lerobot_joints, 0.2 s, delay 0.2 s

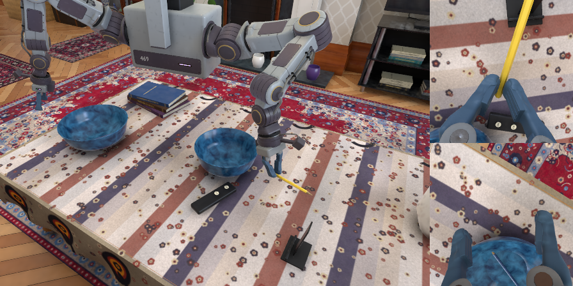R joints 138 26 -51 124 -17 7 6, 229 -502 186, 17 -25 -95, -83 -56 0, 72. L joints 158 69 -3 122 60 16 6, 292 450 186, 17 30 -94, 86 -51 0, 6. Torso joints 223. Base. Camera 915 498 746, -74 -28 -61, -36 93 1
{"right_j1.pos": 137.8, "right_j2.pos": 25.8, "right_j3.pos": -51.4, "right_j4.pos": 123.8, "right_j5.pos": -17.3, "right_j6.pos": 7.4, "right_j7.pos": 5.8, "right_grip.pos": 100, "left_j1.pos": 158.1, "left_j2.pos": 68.8, "left_j3.pos": -2.7, "left_j4.pos": 121.6, "left_j5.pos": 60.3, "left_j6.pos": 15.9, "left_j7.pos": 6.0, "left_grip.pos": 8, "t1.pos": 222.7, "forward.pos": 0.0, "left.pos": 0.0, "turn_left.pos": 0.0}

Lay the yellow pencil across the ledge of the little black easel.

{"right_j1.pos": 137.7, "right_j2.pos": 25.8, "right_j3.pos": -51.2, "right_j4.pos": 123.7, "right_j5.pos": -17.3, "right_j6.pos": 7.5, "right_j7.pos": 5.8, "right_grip.pos": 100, "left_j1.pos": 164.7, "left_j2.pos": 69.6, "left_j3.pos": -11.2, "left_j4.pos": 117.1, "left_j5.pos": 53.7, "left_j6.pos": 12.3, "left_j7.pos": -10.6, "left_grip.pos": 4, "t1.pos": 223.6, "forward.pos": 0.1, "left.pos": 0.0, "turn_left.pos": 0.0}
